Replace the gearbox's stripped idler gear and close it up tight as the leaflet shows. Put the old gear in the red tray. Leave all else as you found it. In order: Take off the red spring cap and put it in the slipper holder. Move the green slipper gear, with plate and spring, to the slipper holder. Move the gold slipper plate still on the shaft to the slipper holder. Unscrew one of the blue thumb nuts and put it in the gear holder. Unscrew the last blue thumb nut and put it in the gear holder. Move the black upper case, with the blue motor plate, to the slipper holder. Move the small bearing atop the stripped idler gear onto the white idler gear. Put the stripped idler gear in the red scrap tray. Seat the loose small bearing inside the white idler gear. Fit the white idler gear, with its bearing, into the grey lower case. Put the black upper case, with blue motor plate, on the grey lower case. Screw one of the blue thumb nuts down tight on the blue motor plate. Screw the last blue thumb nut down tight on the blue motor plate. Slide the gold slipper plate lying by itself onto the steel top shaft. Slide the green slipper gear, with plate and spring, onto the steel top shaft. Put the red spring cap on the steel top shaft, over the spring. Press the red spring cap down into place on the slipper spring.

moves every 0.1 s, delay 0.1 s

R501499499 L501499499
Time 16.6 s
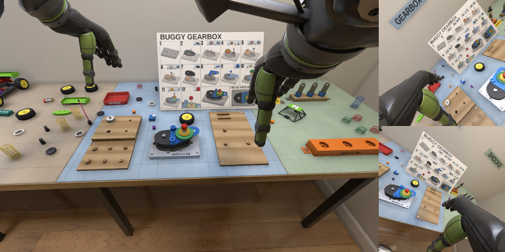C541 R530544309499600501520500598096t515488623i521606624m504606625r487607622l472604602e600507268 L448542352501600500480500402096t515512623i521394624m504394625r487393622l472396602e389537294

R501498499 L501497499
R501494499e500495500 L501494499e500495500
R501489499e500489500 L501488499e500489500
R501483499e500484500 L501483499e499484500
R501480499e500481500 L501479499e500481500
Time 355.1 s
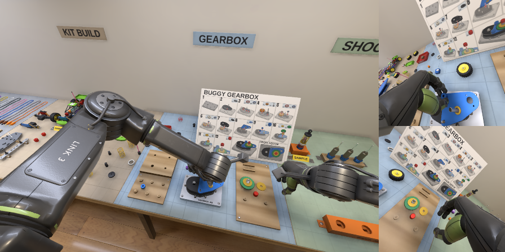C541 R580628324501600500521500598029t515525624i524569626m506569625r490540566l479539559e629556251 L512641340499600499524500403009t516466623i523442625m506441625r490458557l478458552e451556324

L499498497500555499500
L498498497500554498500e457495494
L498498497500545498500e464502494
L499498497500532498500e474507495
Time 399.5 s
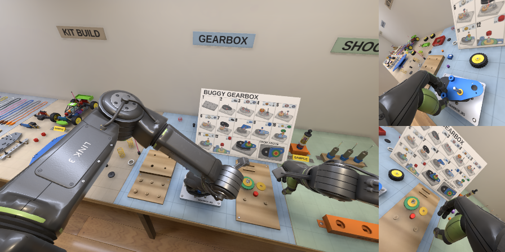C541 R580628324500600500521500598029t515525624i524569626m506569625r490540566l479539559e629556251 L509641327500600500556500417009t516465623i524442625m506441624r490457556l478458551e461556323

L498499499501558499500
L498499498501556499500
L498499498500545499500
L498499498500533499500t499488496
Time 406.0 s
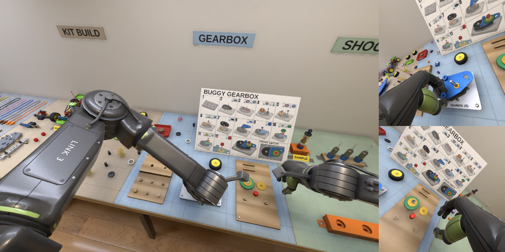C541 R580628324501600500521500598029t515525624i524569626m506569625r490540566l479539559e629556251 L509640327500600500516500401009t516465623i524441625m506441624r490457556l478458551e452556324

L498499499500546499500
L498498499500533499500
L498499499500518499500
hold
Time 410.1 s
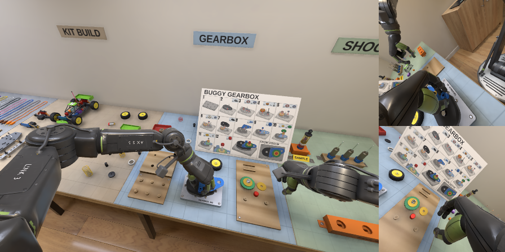C541 R580628324501600500521500598029t515525624i524569626m506569625r490540566l479539559e629556251 L509641326500600500410500543013t515467624i524439626m506438626r490460566l478461559e420575316

L499500500501540500500
L500499500501551501500t500492497r500500497l500500497
L501499500501557501500r500500497
L500499500501559500500r500500497l500499498
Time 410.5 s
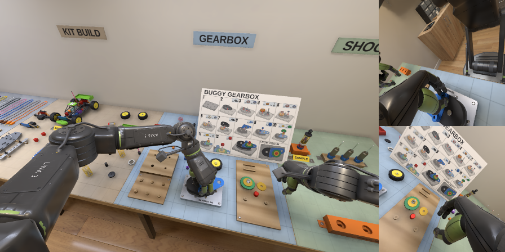C541 R580628324501600500521500598029t515525624i524569626m506569625r490540566l479539559e629556251 L510641326500600500454500589010t516464623i524440625m506439625r490460562l479460556e439576320

L500498499501558500500t500490497i499506498m500506498r500500497l501499498
L500499499501558501500t500488497i499507498l500499498
L499499499501558501500t500486496m500507498r500499497l500499498
L498499499501559500500t500486495l500500498
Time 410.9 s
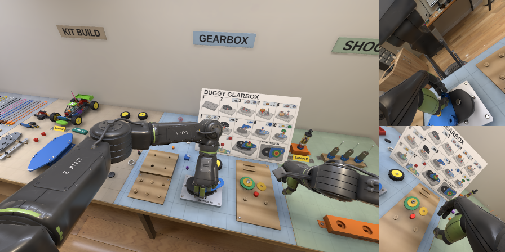C541 R580628324501600500521500598029t515525624i524569626m506569625r490540566l479539559e629556251 L510641326500600500527500596009t516465623i524441625m506440625r491460559l479459553e454574321

L498500499502559500500t500485495i499507498m500507497l500499498e526484498
L498500498502559500500t500489496i499505498m500505497r499499499e523476500
L497500498501559501500m500505498
L497500499500558501500t500490497i499504499m500504499r499498499
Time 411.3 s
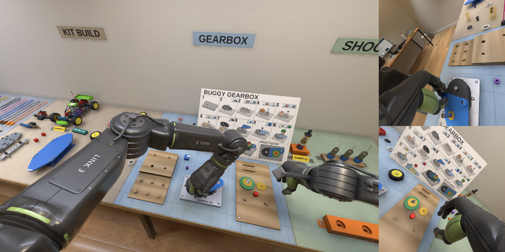C541 R580628324501600500521500598029t515525624i524569626m506569625r490540566l479539559e629556251 L510640327500600501595499531009t515465624i524442625m506440624r490459557l478458551e466564321

L497500499500557500500t501486496i499504499m500504499
L497500498500558499500t501484495i499505499m500505498
L497500498501558500500t500487496i499504499
L497500499501558500500t499489497i499503499m500503499e479487505
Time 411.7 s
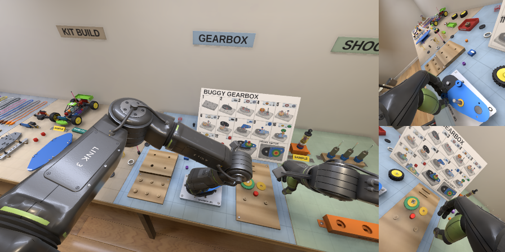C541 R580628324500600500521500598029t515525624i524569626m506569625r490540566l479539559e629556251 L509640327500600500591500458009t516466624i524442625m506441625r490457556l478458551e465558322

Re501499500 L498500499500558500500t499491497m500501499e464500506
Re501500500 L498499499500558499500t498493498i499502499e453507505
L498499499501558499500t498495499i500501500m500501500r500500501l500500501
L498499499501556499500t498493498i500503499l500501501
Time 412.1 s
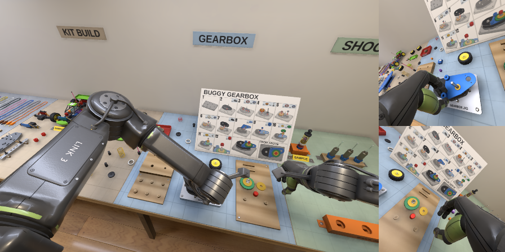C541 R580628324500600500521500598029t515525624i524569626m506569625r490540566l479539559e629556251 L509641327499600500527500404010t516466624i524441625m506440625r490457556l478458551e452556324

L498499498500546499500t499490497i499504499m500503499
L498499498500533499500t498493498
L498499499500518499500t498496499i499503499m500503499l501500500
Lt498497499m500502499
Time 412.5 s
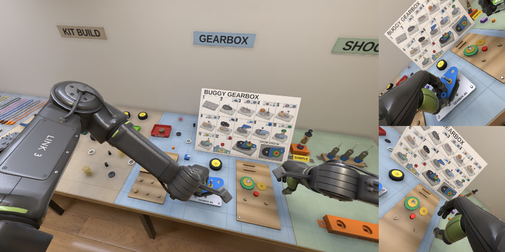C541 R580628324501600500521500598029t515525624i524569626m506569625r490540566l479539559e629556251 L510641327499600500460500408010t516464624i524440626m507439625r490457557l478459552e438550323

L499499499499501499500t498498499r500500501l501500501
Li500503499r500501502l501501502
Lt499497499r500501502
Li499503499l500500501
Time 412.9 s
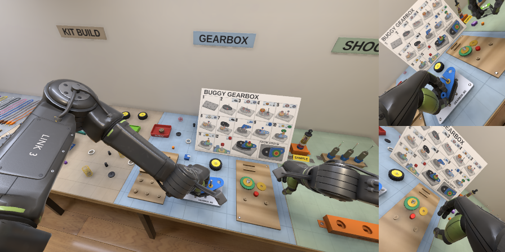C541 R580628324501600500521500598029t515525624i524569626m506569625r490540566l479539559e629556251 L509641327499600500454500411011t515465624i524440626m507439625r490458558l479459553e436549323

L499499499500499499500t500499500i499501500m500501500r500499499l500499499
L499499499500496499500t500501500i500499500m500499500
L499499499500487500500t500503500i500497500m500496500
L499499500499475500500t500505500i500495500m500495500
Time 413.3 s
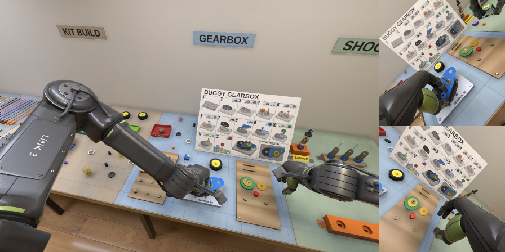C541 R580628324501600500521500598029t515525624i524569626m506569625r490540566l479539559e629556251 L510641327500600500459500409013t516466624i524439626m507438626r490457558l478459553e438551323

L500500501499460500500t500506500i499494500m500495500r500502503l500501502
L499500501500448500500i500496500m500498500r500502504
L499500500500443501500i500499500r500501502l501502503
L499499499500441501500m500501500r500500502l501502503
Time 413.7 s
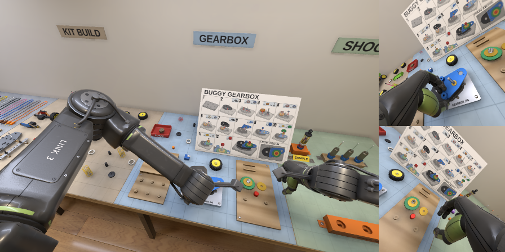C541 R580628324501600500521500598029t515525624i524569626m506569625r490540566l479539559e629556251 L509641327501600500521500402024t515472624i524433626m507433626r490459561l478460554e451560324

L499499499499441501500r500500502l501501503
L499500499499442500500l500500502e528511495
L499500500499442500500r500500502l500500502e529499495
L499499500500441501500r500500502e523492496
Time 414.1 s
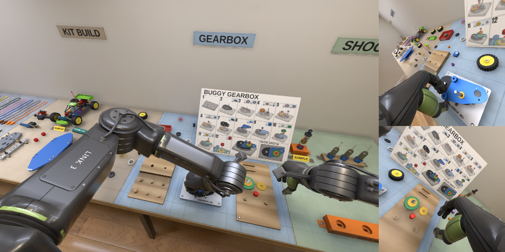C541 R580628324501600500521500598029t515525624i524569626m506569625r490540566l479539559e629555251 L509641327501600500588499452024t515472624i524433626m507434626r490459563l479461558e463566322

L499499500500441500500r500500502l500500502
L500498500500442500500
L499498500499442500500e497512499
L498499500499442500500
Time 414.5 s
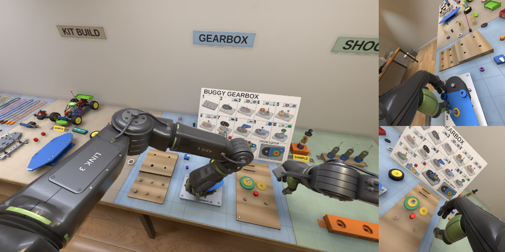C541 R580627324501600500521500598029t515525624i524569626m506569625r490540566l479539559e629555251 L509640327500600501596500527024t515472624i524433626m507434626r490459565l478461560e466567321

L499499500500442499500
L499499499500443499500
L499498499499443499500
L498499499499442500500
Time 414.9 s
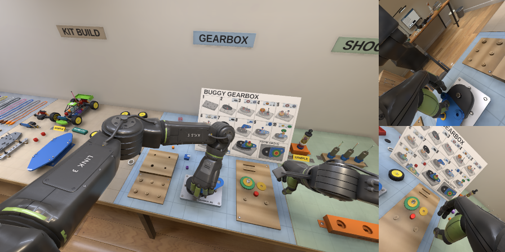C541 R580628324501600500521500598029t515525624i524569626m506569625r490540566l479539559e629555251 L510640327500600500542500591024t515472624i524433626m507434626r490459566l478461560e458571321

L497499499500442500500e449511497
L497499499500442499500
L498499499500442499500
L498499498500444499500
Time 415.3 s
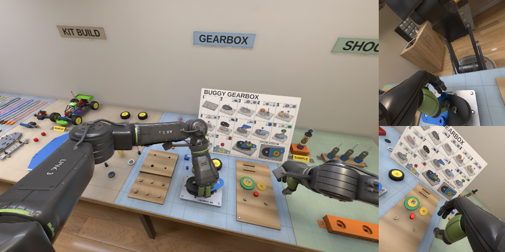C541 R580628324501600500521500598029t515525624i524569626m506569625r490540566l479539559e629556251 L509641326499600500459499591024t515472624i524433626m507434626r490459566l478461560e437576320

L498499497500455498500
L499499497500467498500
L500499498500483499500
hold
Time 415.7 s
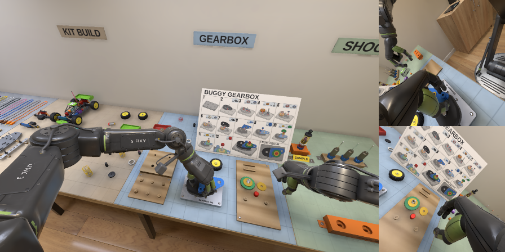C541 R580628324501600500521500598029t515525624i524569626m506569625r490540566l479539559e630556251 L510641326500600500409500541024t515472624i524433626m507434626r490459566l478461560e419574316

L499500499500499500500
L499500498500500500500
L499499498
Lt500497501i500506500m500506500
